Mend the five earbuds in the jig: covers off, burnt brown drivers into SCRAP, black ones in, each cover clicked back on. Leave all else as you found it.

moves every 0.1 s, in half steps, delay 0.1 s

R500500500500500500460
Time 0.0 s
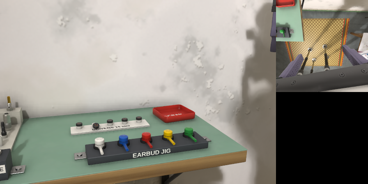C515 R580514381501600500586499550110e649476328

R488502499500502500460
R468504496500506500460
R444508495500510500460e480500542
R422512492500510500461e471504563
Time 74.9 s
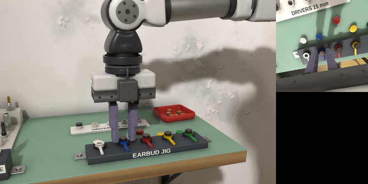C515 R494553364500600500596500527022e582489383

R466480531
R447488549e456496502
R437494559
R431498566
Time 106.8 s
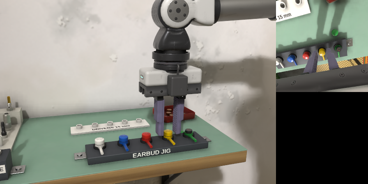C515 R516553370500600500596500527026e606491377

R512476519e513486491
R522488536
R533504553
R536518556
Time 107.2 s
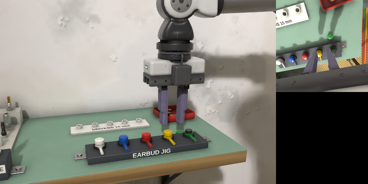C515 R520550377500600500596500527026e610490375

R530530546
R518534527
R507524512
hold
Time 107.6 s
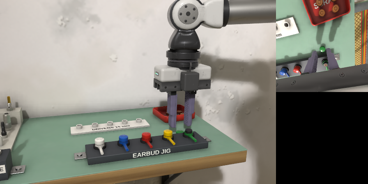C515 R524556383500600500596500527026e614494374

hold
hold
R500514500
R500528500e500506502
R500524498
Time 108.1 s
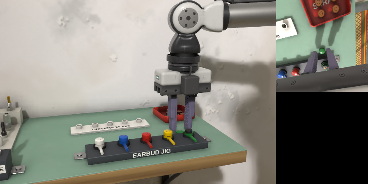C515 R524559383500600500596500527026e614495375

R500510500
hold
hold
hold
R500498500500500500474
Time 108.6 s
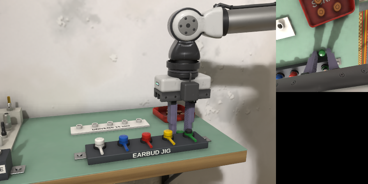C515 R524560383500600500596500527026e614495375

hold
hold
hold
hold
